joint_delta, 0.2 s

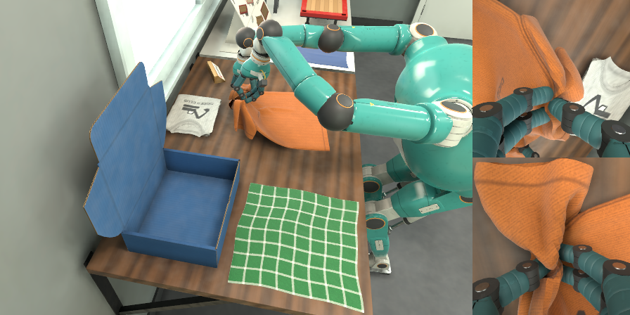R joints 126 17 -77 13 92 -93 -153, 697 -59 16, 0 0 -100, -100 6 0, 0, tips 0 -7 142, 12 9 145, -12 9 145. L joints 127 52 -67 73 -95 96 73, 662 128 143, 26 0 -96, 88 40 24, 0, tips 0 6 142, 12 -6 144, -12 -7 144. Torso joints 314. Base. Camera 514 1051 825, 13 -68 -72, -98 -20 1

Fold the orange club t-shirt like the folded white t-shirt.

R499488499476500503488500t500525484i500478489m500479489 L500499500498500500499500t500475484i500519489m500520489 B500500500
